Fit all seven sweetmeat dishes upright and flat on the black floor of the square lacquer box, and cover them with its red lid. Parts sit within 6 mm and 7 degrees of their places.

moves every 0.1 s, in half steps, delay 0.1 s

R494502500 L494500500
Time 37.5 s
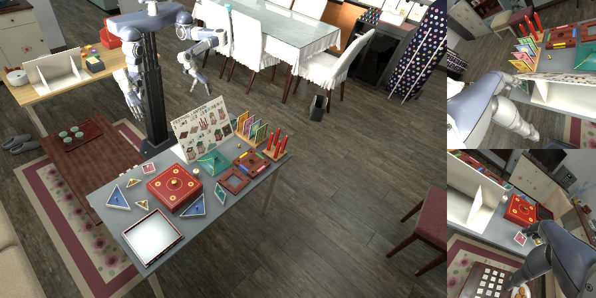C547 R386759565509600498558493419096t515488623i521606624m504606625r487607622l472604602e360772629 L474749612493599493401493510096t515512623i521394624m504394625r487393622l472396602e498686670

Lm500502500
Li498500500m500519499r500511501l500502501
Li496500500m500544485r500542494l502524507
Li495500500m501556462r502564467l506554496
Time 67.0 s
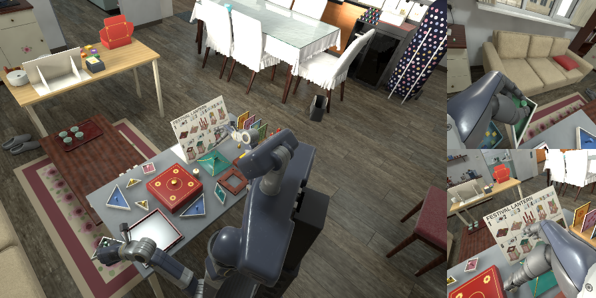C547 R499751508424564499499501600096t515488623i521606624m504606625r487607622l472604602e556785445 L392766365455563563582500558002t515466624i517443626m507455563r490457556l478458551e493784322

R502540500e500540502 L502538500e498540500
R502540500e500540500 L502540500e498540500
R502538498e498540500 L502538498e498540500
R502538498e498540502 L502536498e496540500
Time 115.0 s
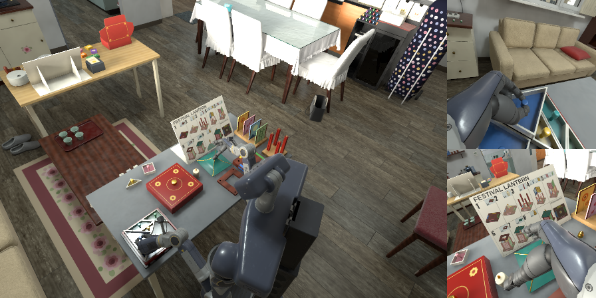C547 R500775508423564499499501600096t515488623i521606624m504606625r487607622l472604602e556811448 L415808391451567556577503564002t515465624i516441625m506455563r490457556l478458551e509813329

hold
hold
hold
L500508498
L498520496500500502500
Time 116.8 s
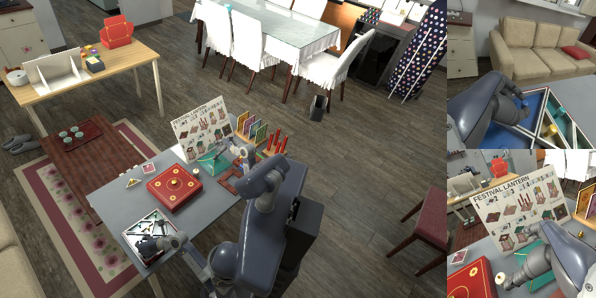C547 R500775508423564499499501600096t515488623i521606624m504606625r487607622l472604602e556811448 L414814390450566556577504564007t515469624i515437626m506455563r490457556l478458551e513813330

Lt500503500m500500505r500501505l500501504
Lm500502506r500501503l500501503
Li500499500m500500507r500500506l500499504
Ll501501504
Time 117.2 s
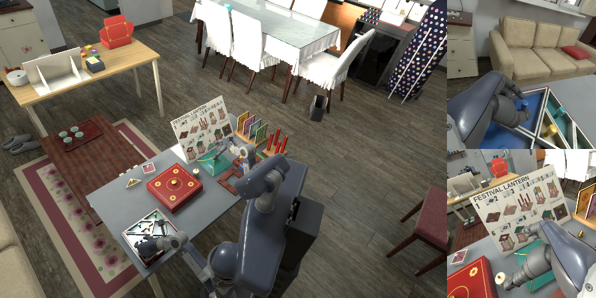C547 R500775508423564499499501600096t515488623i521606624m504606625r487607622l472604602e556811448 L414814390450566556577504564012t515472624i515434626m507457569r490459560l478460555e513813330

Lm500499504l501501504
L502498498r500500502
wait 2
Rm500499500
Ri498500500m500485500r500492501l500499501
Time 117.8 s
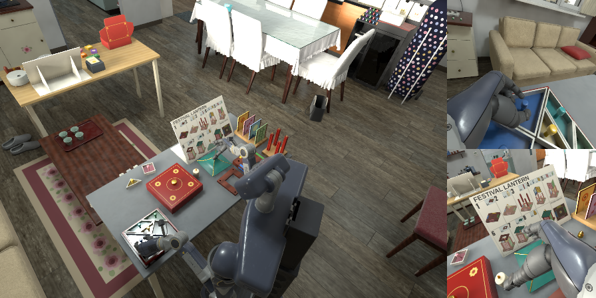C547 R500775508423564499499501600096t515488623i521606624m504606625r487607622l472604602e556811448 L414813390450566556577504564013t515473624i515433626m507457574r490460566l479461559e514813330

Ri496500500m500453485r500462496l502480507
Ri495500500m501444465r502437471l505448499
Ri496500500m502456453r502445450l507437472
Rm502481463r502471450l505456452
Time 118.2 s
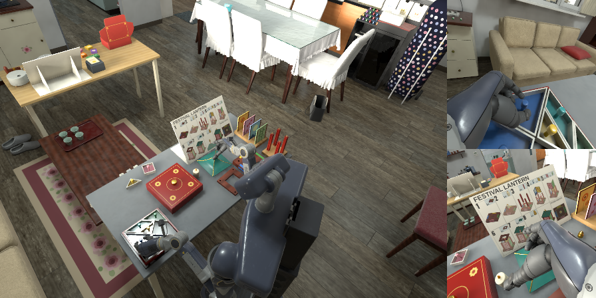C547 R500775508423564499499501600077t515488623i517606624m505554603r488555608l474568608e556811448 L414814390450566556577504564013t515473624i515433626m507456574r490460566l479461559e514813330

Rr501494474l502485459
Rm501499494l500500480
Rr501500498
R496498498t500508501i500487501r500501496l501500498 L500494498
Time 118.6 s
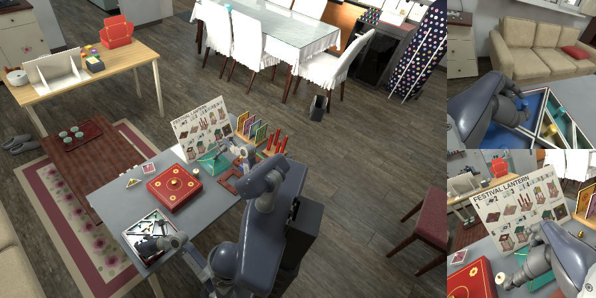C547 R500775508423564499499501600072t515488623i515605624m506544575r490540570l478539561e556811448 L414814390450566556577504564013t515473624i515433626m507456574r490460566l479461559e514813330

R486496497t500512501i500483501 L500482498
R464492498t500513501i500485501r500500498 L496464492502500500500
R436490499t500513500i500487500 L489446481
R414490498500502500500t500513500i500486500 L478440463504500500500
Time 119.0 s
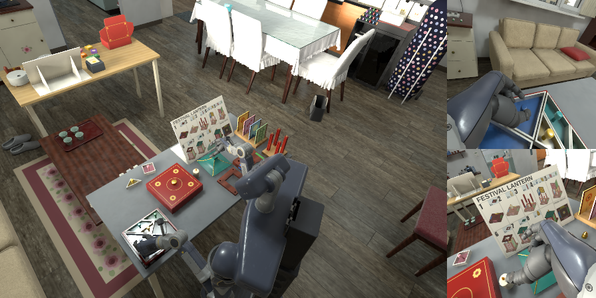C547 R494774508423564499499501600051t515500624i515589625m506544575r490540566l479539560e555810450 L414808389450566556577503564013t515473624i515433626m507456574r490460566l479461559e511813330

R400488499t500513500i500488500 L467450444506500502500
R396488499t500512500i500488500 L457468432506500502500
R396490497502502498500t500511500i500489500 L452484423504498500500
R396492497t500509500i500496500 L452494421504498500500
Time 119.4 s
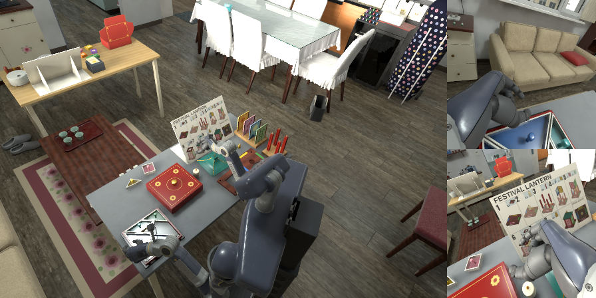C547 R472772509424565500500501600029t515515624i515573625m506544575r490540566l479539560e547807458 L406799377449563558577502564013t515473624i515433626m507456574r490460566l479461559e507813329

R394494499500502500500t500509500i500495500e450470536 L454498426506500502500
R394496499t500501500i500496500m500500499e450468532 L463500440
R396498499500502500500t501512497i502483496m500500497r500500498l500500498e447466525 L478500463
R400504499t500504500i500499500m499500500r500500499l500501500e445468517 L491500482502498500500
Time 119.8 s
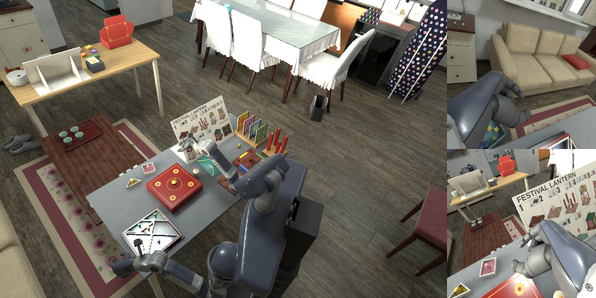C547 R448772508425566501501501600017t515523624i516566625m507544574r490540566l479539560e536800466 L396799363449562560576500564013t515473624i515433626m507456574r490460566l479461559e505813328

R404514501502502500500t501513497i501490497m500500499r500500499l500500499e451472510
R412534502502504500500t499498501i498508502m500500501r500500501l500500501e462482500
R422556500
R432572499
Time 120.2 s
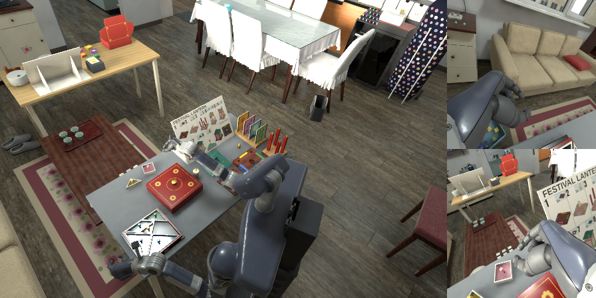C547 R427777508425566502503500600006t516531623i516561624m506544573r490540565l479539559e525794469 L395799362448561560576500565013t515473624i515433626m507456574r490460566l479461559e504813328

R436580499500502500500
R436584501i500501500
R436584501500502500500
R442580501
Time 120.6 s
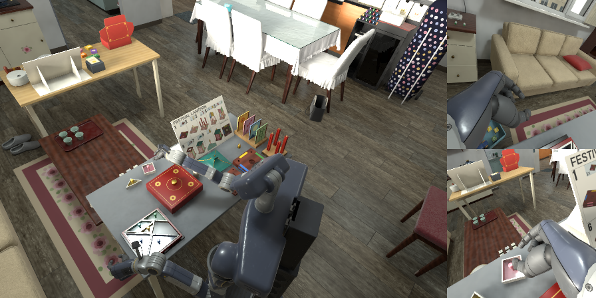C547 R411794508425567503504500600013t515527624i515566625m506544574r490540566l479539559e520793465 L396799362448561560576500565013t515473624i515433626m507456574r490460566l479461559e504813328

R450572501
R466554502500502500500
R484534501e488490501
R498518500
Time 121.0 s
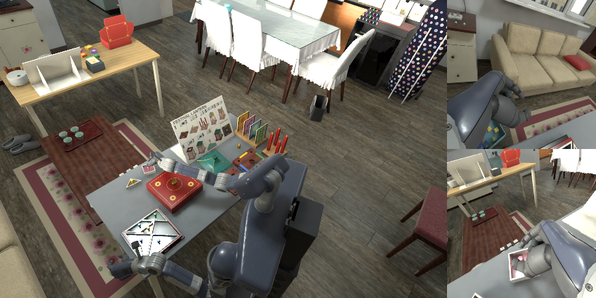C547 R401808508426567504505499600013t515527624i515566625m506544574r490540566l479539559e514791463 L395799362448561560576500565013t515473624i515433626m507456574r490460566l479461559e504813328

R504506502
hold
R502500500
hold
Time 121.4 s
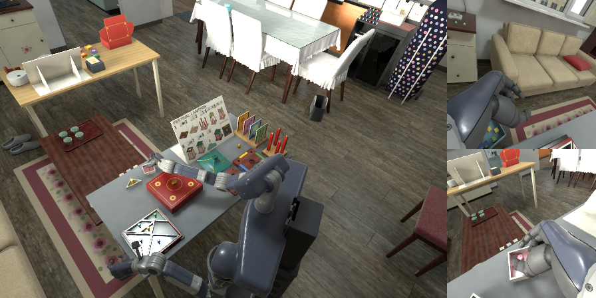C547 R401810509426567504505500600013t515527624i515566625m506544574r490540566l479539559e514790463 L396799362448561560576500565013t515473624i515433626m507456574r490460566l479461559e504813328

hold
hold
R502494498 L502498500
R502492496
L504500500
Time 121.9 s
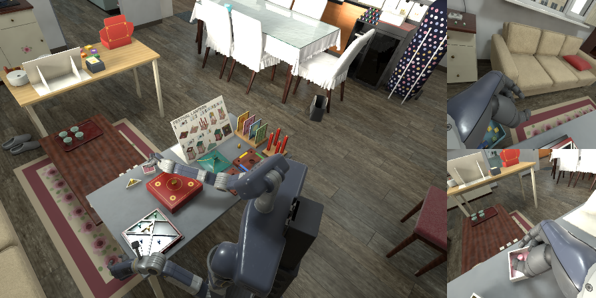C547 R401810508426567504505500600013t515527624i515566625m506544574r490540566l479539559e514790463 L396799362448561560576500565013t515473624i515433626m507456574r490460566l479461559e504813328

hold
R502498500 L502498500
hold
R502500500
R502508500
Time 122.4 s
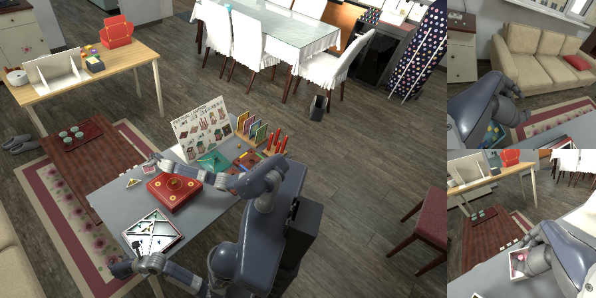C547 R401809508426567504505500600013t515527624i515566625m506544574r490540566l479539559e514790463 L396799362448561560576500565013t515473624i515433626m507456574r490460566l479461559e504813328

R502518502
R502524502
R502524500t500504500i500496500
R502520500
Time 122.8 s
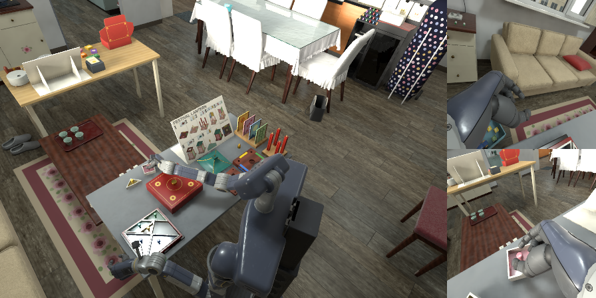C547 R401813509426567504505500600013t515527624i515566625m506544574r490540566l479539559e514791463 L396799362448561560576500565013t515473624i515433626m507456574r490460566l479461559e504813328

R502512498t500504500i500495500
Rt500504500i500495500
R502500498i501495500
Rt500503500i501495500
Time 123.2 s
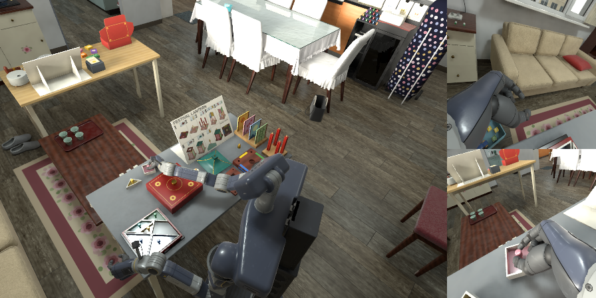C547 R401816509426567504505500600005t515532624i515560626m506544574r490540566l479539559e514791462 L396799362448561560576500565013t515473624i515433626m507456574r490460566l479461559e504813328

Rt500499500i500499500
Rt500504499i500495498r500500499
Rt501508498i501491497m500500497r500500497l501500497
R502496500
R502486500t501509498m500500497r500500497
R502470498m500500497r500500497l501500497
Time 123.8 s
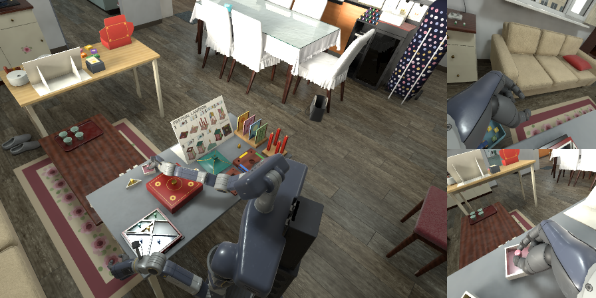C547 R401816509426567504505500600003t515533624i516558625m506544571r490540563l479539557e514791462 L396799362448561560576500565013t515473624i515433626m507456574r490460566l479461559e504813328

R506446490500496502500m500500497r500500497
R511424479500488502500m500500497r500500497
R516416463500480500500m500500497r500500497l500500498
R521418447500474500500e517502515
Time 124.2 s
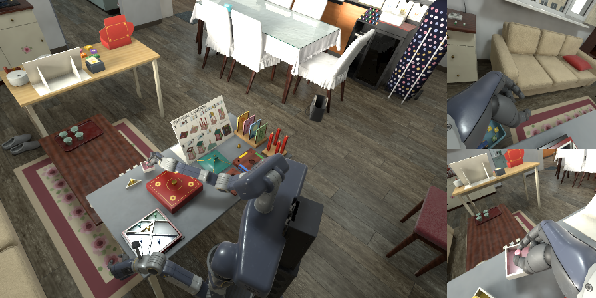C547 R402803505425566500499500600003t515533624i516558625m507544568r490540560l479539554e515791463 L396799362448561560576500565013t515473624i515433626m507456574r490460566l479461559e504813328

R525434433500472500500m500500497r500501498l500501498
R528454423500470500500
R530476411500468500500m500500497r499501498
R533490402500468500500
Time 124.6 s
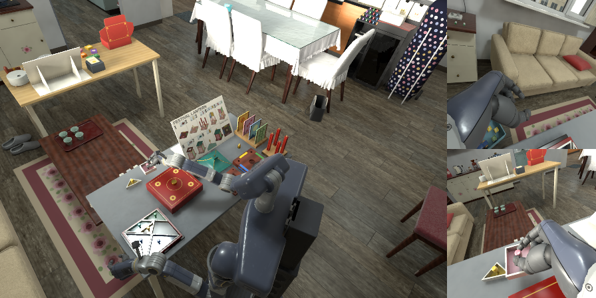C547 R408790490427566484478499598003t515533624i516558625m507544565r491540558l479540552e520794464 L396799362448561560576500565013t515473624i515433626m507456574r490460566l479461559e505813328

R535498398500468500500m500501498r499501499l500501499
R535500398500468500500
R535500400498468500500e529520487
R533500398498468500500r500502499l500501499e525516489
